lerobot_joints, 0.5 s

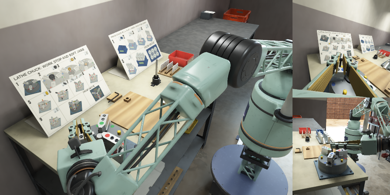R joints -75 70 51 -69 101 124, 577 822 200, 79 -57 -20, -58 -81 1, 12. Torso joints 77. Base. Camera 94 1133 701, 45 -67 -58, -83 -56 1
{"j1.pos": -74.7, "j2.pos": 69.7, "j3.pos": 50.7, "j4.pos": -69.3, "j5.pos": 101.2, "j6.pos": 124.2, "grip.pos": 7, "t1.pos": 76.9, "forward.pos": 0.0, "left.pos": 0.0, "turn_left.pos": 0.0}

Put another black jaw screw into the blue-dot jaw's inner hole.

{"j1.pos": -74.7, "j2.pos": 73.4, "j3.pos": 48.3, "j4.pos": -73.3, "j5.pos": 104.2, "j6.pos": 124.5, "grip.pos": 0, "t1.pos": 77.0, "forward.pos": 0.1, "left.pos": -0.1, "turn_left.pos": 0.0}
